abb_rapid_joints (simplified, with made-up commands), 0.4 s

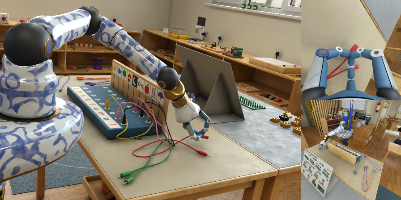R joints -34 80 -63 103 116 32 11, 625 -181 777, 47 -38 -80, -24 -92 30, 2, tips 0 -11 132, 5 3 130, -8 5 133. Torso joints 525. Base. Camera -364 -764 1244, 73 62 -30, 67 -73 12
MoveAbsJ [-33.8,79.8,-63.1,103.0,116.4,31.7,11.2], v10, fine, tool0;
g_MoveTo 1.7;
Set_thumb [0.0,-10.8,132.3];
Set_index [5.4,2.7,129.9];
Set_middle [-7.9,5.4,132.7];
Set_torso [524.9];
Set_base [0.0,0.0,0.0];

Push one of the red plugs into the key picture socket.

MoveAbsJ [-36.3,75.5,-64.0,107.9,115.8,32.1,11.8], v80, fine, tool0;
g_MoveTo 0.0;
Set_thumb [0.0,-6.6,129.1];
Set_index [2.0,1.3,128.0];
Set_middle [-1.7,0.3,127.4];
Set_base [0.0,0.1,0.0];
